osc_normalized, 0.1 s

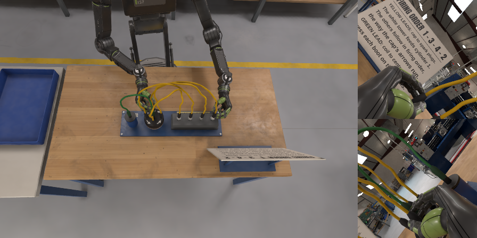R 607 -71 141, 79 61 1, 61 -79 0, 10, tips 17 34 124, 25 59 125, 4 59 125, -10 43 56, -22 42 51. L 698 238 141, 54 -84 1, -84 -54 -1, 10, tips 15 -34 124, 25 -58 125, 6 -60 125, -10 -43 56, -22 -42 51. Base. Camera 1066 -80 1111, -35 12 -93, 19 98 6

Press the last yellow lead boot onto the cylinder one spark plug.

[-0.003, -0.001, -0.009, 0.000, 0.000, 0.000, 1.00, 0.000, 0.000, 0.000, 0.000, 0.000, 0.000, 0.000, 0.000, 0.000, 0.000, 0.000, 0.000, 0.000, 0.000, 0.000, -0.001, -0.003, -0.014, 0.000, 0.000, 0.000, 1.00, 0.000, 0.000, 0.000, 0.000, 0.000, 0.000, 0.000, 0.000, 0.000, 0.000, 0.000, 0.000, 0.000, 0.000, 0.000, 0.000, 0.000, 0.000]
